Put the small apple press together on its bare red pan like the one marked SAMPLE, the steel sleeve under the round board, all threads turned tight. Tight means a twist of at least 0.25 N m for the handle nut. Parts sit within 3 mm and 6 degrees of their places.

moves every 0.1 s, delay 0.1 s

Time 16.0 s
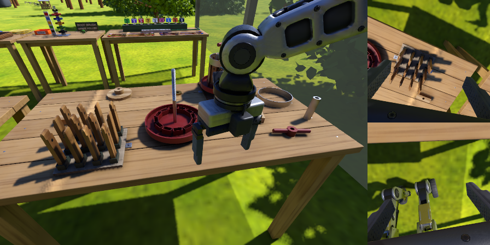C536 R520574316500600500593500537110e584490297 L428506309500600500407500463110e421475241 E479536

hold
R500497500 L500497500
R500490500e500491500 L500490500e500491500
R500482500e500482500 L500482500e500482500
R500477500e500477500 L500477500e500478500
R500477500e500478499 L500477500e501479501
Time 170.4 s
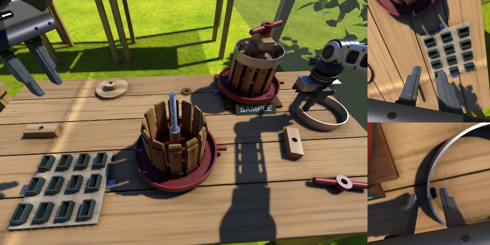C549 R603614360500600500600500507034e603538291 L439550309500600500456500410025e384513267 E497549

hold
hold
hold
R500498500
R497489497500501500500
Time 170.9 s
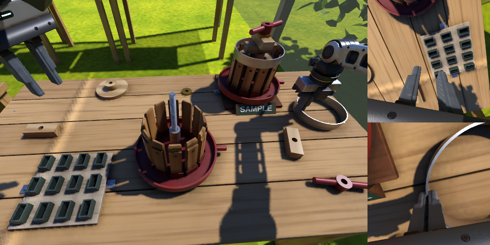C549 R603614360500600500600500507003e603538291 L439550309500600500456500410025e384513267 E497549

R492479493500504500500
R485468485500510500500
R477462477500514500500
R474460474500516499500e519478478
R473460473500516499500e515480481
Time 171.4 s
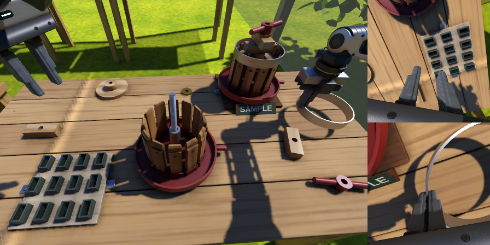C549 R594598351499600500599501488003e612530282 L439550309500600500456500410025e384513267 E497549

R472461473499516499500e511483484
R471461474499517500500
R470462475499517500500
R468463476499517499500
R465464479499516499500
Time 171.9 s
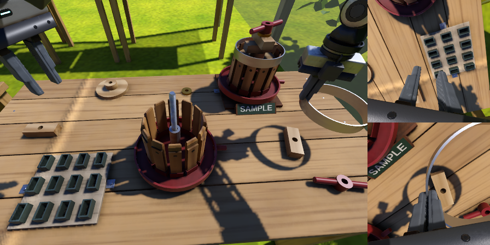C549 R580579338499600500592501460003e616522276 L439550309500600500456500410025e384513267 E497549

R462465481499516499500
R459466483499516499500e489482510
R458467485499516500500e486481513
R456469489499516500500e481480517
R454471494500516499500e476479520
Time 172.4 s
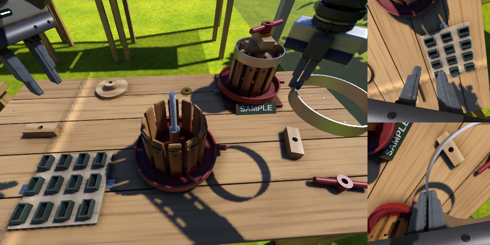C549 R556560329499600500573501432003e610513281 L439550309500600500456500410025e384513267 E497549

R453473499500517499500e470477522
R452474503499517500500
R452477507499516500500
R451480509500516499500
R449485509500517499500
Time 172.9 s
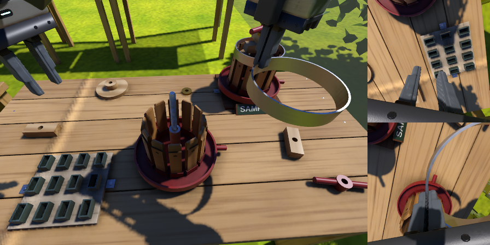C549 R533548330499600500551500414003e591502293 L439550309500600500456500410025e384513267 E497549

R448491509499517500500
R448499508499517500500e453491515
R448505507500517500500e453494512
R448509505500516500500e452499511
R451514504499515500500e454504509
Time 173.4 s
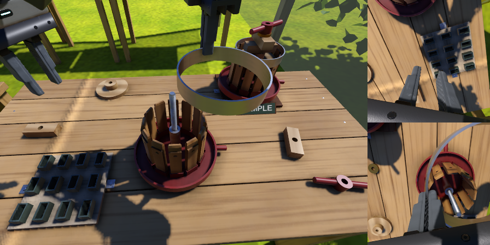C549 R502547334500600500518500402003e566499301 L439550309500600500456500410025e384513267 E497549

R465524503499511500500
R481534502500506500500
R494539501
R499536499
R500521499
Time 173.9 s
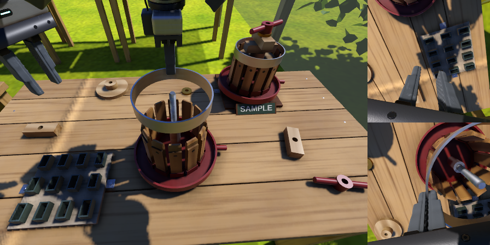C549 R491565335500600501508501400003e557506304 L439550309500600500456500410025e384513267 E497549

R501507500
hold
hold
R500503500496500500500 L514504496500501500475
R500508501495500499500 L530508493
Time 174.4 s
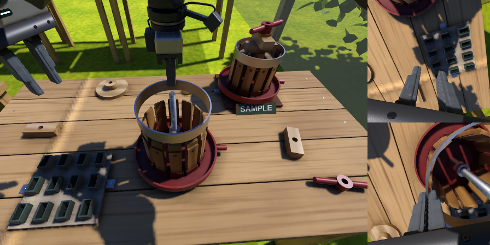C549 R492567335500600499508499400003e557508305 L441550308500600500456500410008e385513268 E497549

R500509501496500499500 L542511491500501500500
R501507501 L547512489500501500500
R501506500 L548513488500502500500e528492526
R500506499 L549513488
R500507499e499500500 L549513488500502499500
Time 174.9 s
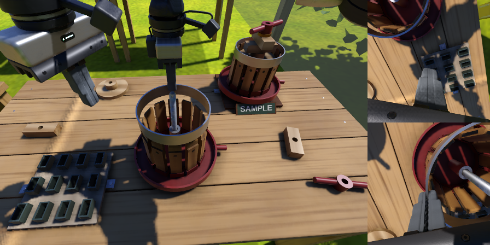C549 R492572336501600496508496400003e555511306 L466557303500600500454500411000e398510281 E497549

R500506500 L549513488
R500503500 L548513489500502500500
L547513489500502500500
L539514491
L529515493500501499500
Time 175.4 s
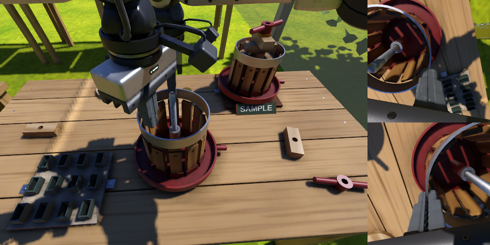C549 R492574336501600496508496400003e555511306 L491564297499600500451500413000e419509293 E497549

L515517496
L505520499
R500501499 L500516500
R500504499 L499510500
R501505500 L499507500e500500500
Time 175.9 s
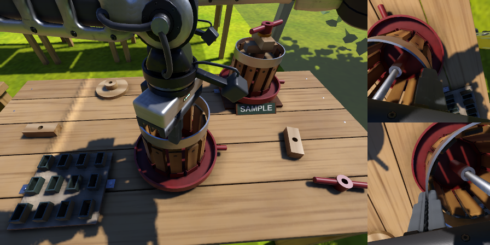C549 R492575336501600497508496400003e555511306 L495572296500600500450500413000e423513296 E497549

R500507499 L499509500
R500508499 L500510500
R500509500 L499510501
R501509499 L499510500
R501508500 L500509501
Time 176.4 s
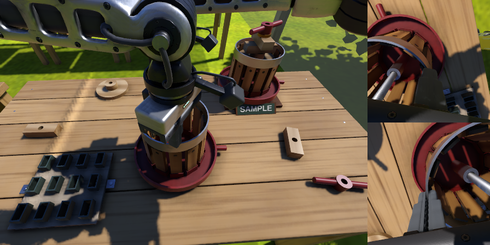C549 R492578336500600497508497400003e555513307 L495575297500600500450500413000e423514296 E497549

L500508500
hold
hold
hold
hold
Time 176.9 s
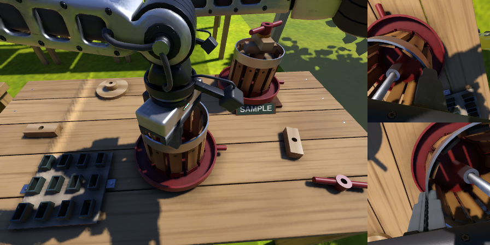C549 R492578336500600497508497400003e555513307 L495575297500600501450501413000e423514297 E497549

hold
hold
hold
hold
hold
hold
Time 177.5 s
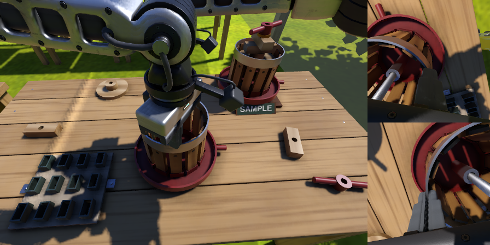C549 R492578336500600497508497400003e555513307 L495575297500600501450501413000e423514297 E497549

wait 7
R501503500 L499504501
R501500500499500499515 L499499500
R501499500 L497486500
R500496500 L493475499500498499500
R501485500 L480480495499492497500
R505475501 L467493494497486495500
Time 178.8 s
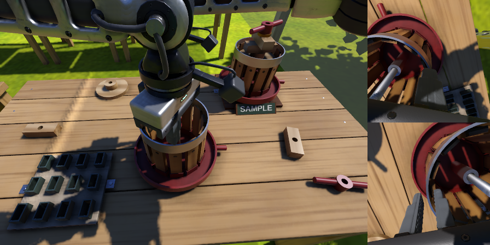C549 R492575336501600496508496400018e555512306 L491568295502600499455500411000e417511294 E497549

R519474501 L464500500497484493500
R535479500500501500500 L468503508498484493500
R545482500e540487490 L470505518499484493500
R546483500501500500500 L468507524500484493540
R545483499 L466507527500483493540
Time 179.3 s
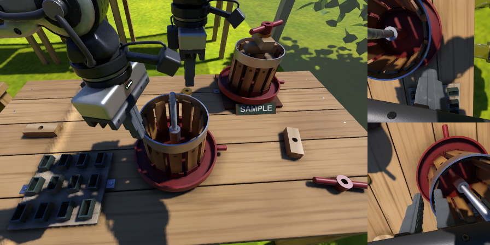C549 R507564336501600497507497400018e572505302 L474569300515599499481502402000e394518281 E497549

R545484499501500500500 L466507528500482493540e471510473
R546484500 L467506529500482492540
R545484500 L467506529500483492540
R545483500501500500500 L468507530500483493513
R544484499e529497480 L469507531501483493500
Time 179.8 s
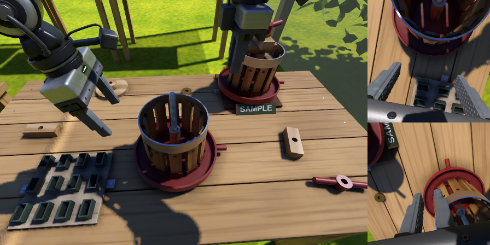C549 R532555336500600499507499400018e592504293 L456573315529596506514502401084e382524268 E497549

R539486499 L470508531501483492500
R531489499500500499500 L470508532502483493500
R518494501 L470508534503482494500
L472508535504482494500
R500500500 L472509536505482494500
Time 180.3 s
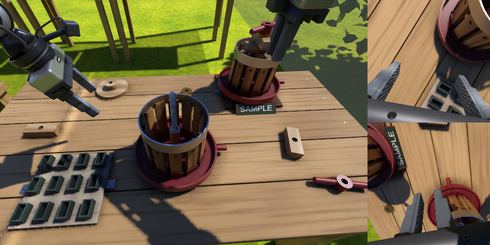C549 R548549336500600500507500400018e600503287 L438577334537590522548501412084e378529262 E497549

L473509537506483494500
L474509538506483494500e500504502
L476509537505483494500e502503504
L479510535505483494500
L483510533505483494500
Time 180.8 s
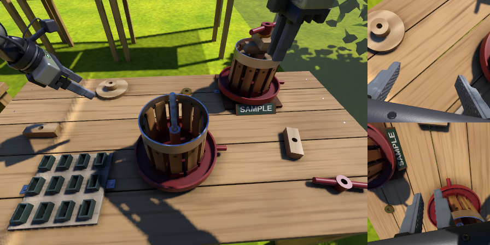C549 R548549336501600500507500400018e600503287 L426582352538584540571502430084e379532264 E497549

L486510531506482494500
L490513530506482495500
L493518533506483496500
L496523536507483497500
L500527536507483497500
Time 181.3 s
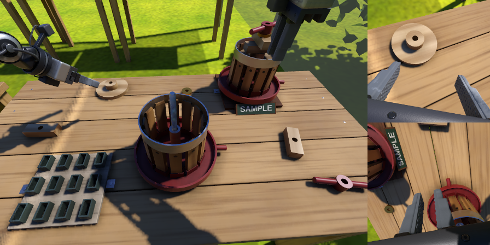C549 R548549336501600500507500400018e600503287 L419589370529575559590500456084e384537270 E497549

L505528534507483497500
L509528529506486498500
L511525523505489499500
L508515513
L503505505501498500500
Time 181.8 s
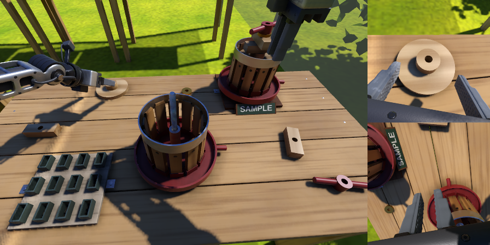C549 R548549336501600500507500400018e599503287 L423604385515567573598500480084e394544280 E497549

hold
hold
L501508510
L501517520
L503521524
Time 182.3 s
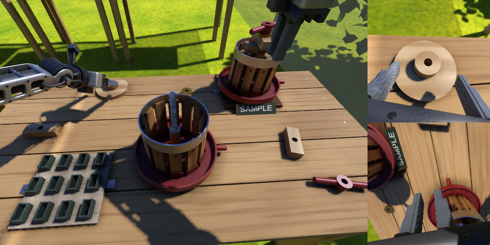C549 R548549336501600500507500400018e600503288 L423606389514567573598500481084e399547284 E497549

L503518522
L503512513
L501506505
hold
hold
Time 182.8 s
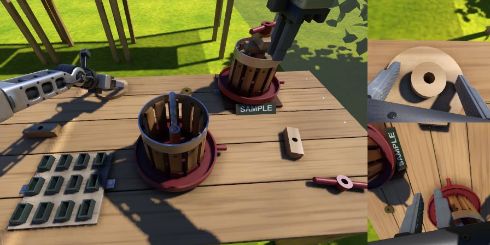C549 R548549336501600500507500400018e600503287 L424613396514567573598500481084e408552289 E497549

L501500500500500500460
L500500500500500500460
L500500500500500500460
L500500500500500500460
L500500500500500500490
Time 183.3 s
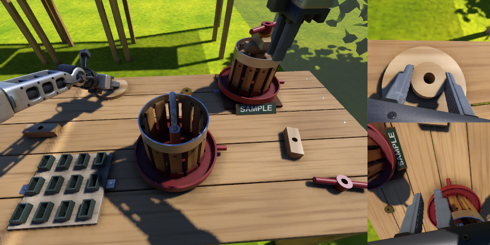C549 R548549336501600500507500400018e600503287 L424613396514567573598500481046e408552289 E497549

L500500500500500500490
L501498500500500500490
L506491499500501500500
L515483497500503500500
L529478493500507500500
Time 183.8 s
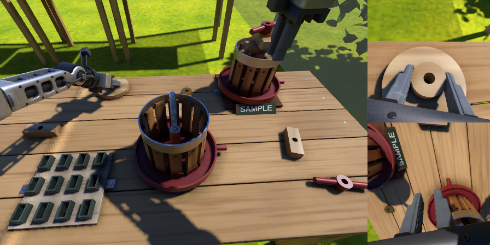C549 R548549336501600500507500400018e600503287 L429608395517567572597500478045e407549288 E497549

L541477490500510500500e494483502
L547477488501511500500e496483502
L547476487500511500500e499485503
L544473485500512500500e497486500
L542469483500512500500e497485501
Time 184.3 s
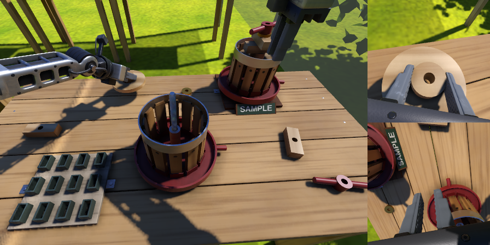C549 R548549336501600500507500400018e600503287 L453595388531567567591500458045e404541289 E497549

L537466482500512500500e495484498
L534463481500512499500e495483498
L530460479500512499500
L528459478500512500500
L526459476500512500500
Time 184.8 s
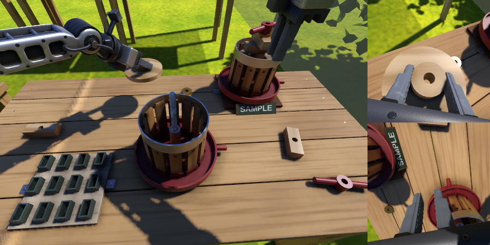C549 R548549336501600500507500400018e600503287 L470574377545567559579500439045e402532288 E497549

L524460473500512500500
L521462470500512500500
L518464467500511500500
L514469468500510500500
L510475472500509499500
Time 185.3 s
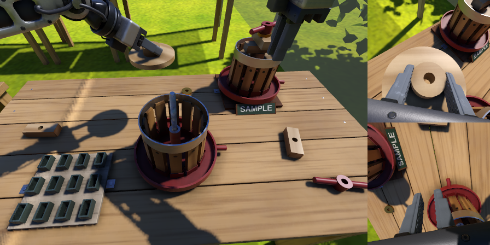C549 R548549336501600500507500400018e600503287 L479557362555567550566501425045e398524285 E497549

L507483479500506499500
L505487483500505500500
L508485474499507500500
L511482463500510500500e492490491
L514485454500512500500
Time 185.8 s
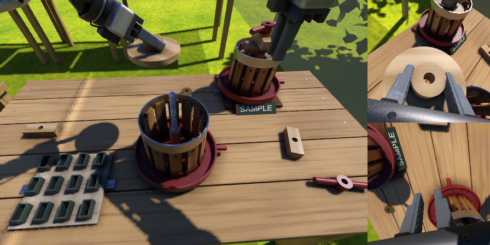C549 R548549336501600500507500400018e600503287 L484548348562567541555500417045e394521281 E497549

L517491450500512500500
L518500450500512500500
L518506452500512500500
L517510457499510500500
L514509465499508500500
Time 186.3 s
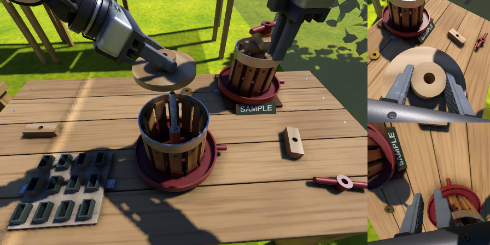C549 R548549336501600500507500400018e600503287 L494548320569567526535500406045e390520277 E497549

L508506479500505499500
L503502493500502499500
hold
L500499501
L500500500
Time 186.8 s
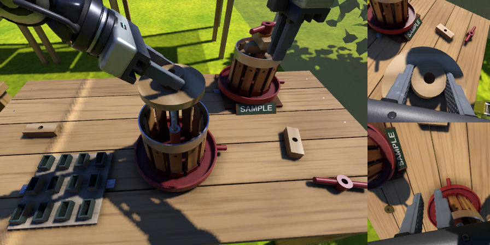C549 R548549336501600500507500400018e599503287 L495549317571567524532500405045e390521277 E497549

L500504499
L499509499e500500499
L499512500
L500511500
L500507499
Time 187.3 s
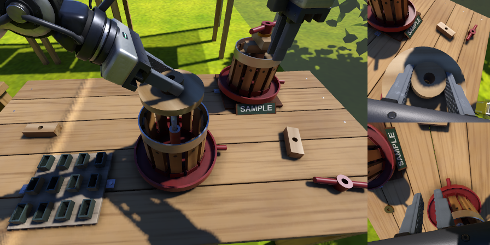C549 R548549336501600500507500400018e599503287 L495554317571567524532500405044e390522277 E497549

L500503500500500501490
L500500500500500500490
L500499500500500500490
hold
hold
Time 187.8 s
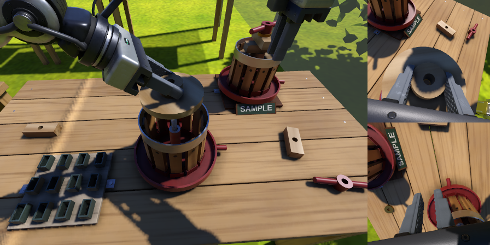C549 R548549336501600500507500400018e600503287 L495555317570567524532500405044e390523277 E497549

L500513500
L500528500
L500539500
L499541500
L499539500
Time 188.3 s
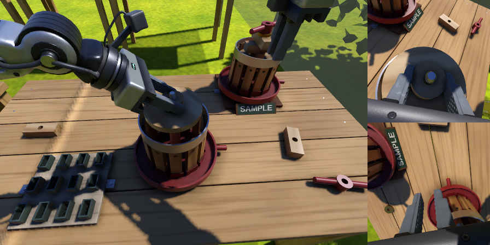C549 R548549336501600500507500400018e599503287 L496569317571567524532500405044e390530278 E497549

L499533500e501511501
L500525500e501508501
L500516500
L499508500
hold
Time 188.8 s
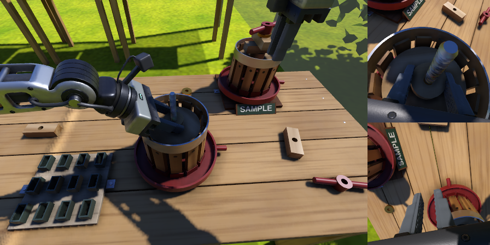C549 R548549336501600500507500400018e600503287 L496581317571567524532500405044e390535278 E497549

hold
hold
L500501500500500500520
hold
hold
hold
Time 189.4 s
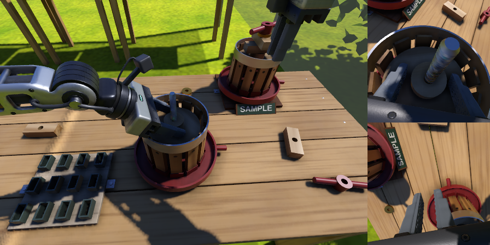C549 R548549336501600500507500400018e600503287 L496582317571567524532500405064e390535278 E497549

L498498499
L488489496
L479479493
L480476493500500501500
L486479496499501502500
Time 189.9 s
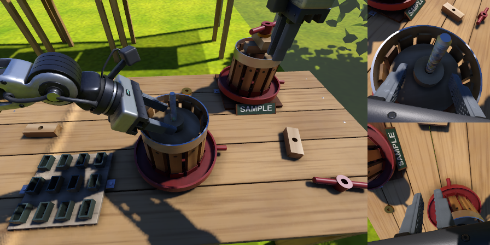C549 R548549336501600500507500400018e600503287 L488573314570567524532500405064e385532272 E497549

L487484500498502504500
L481489503498502506500
L467494507498503508500
L453499511498503509506
L447502512497504510500
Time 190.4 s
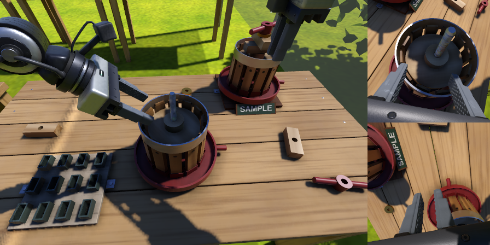C549 R548549336501600500507500400018e600503287 L474569317563576519528500404070e380529265 E497549

L445503512497504510500e491494483
L445502513497504510500e492495485
L446502512498504511500e495498490
L447502512498504511500e497499494
L449501512498503510500e498498496
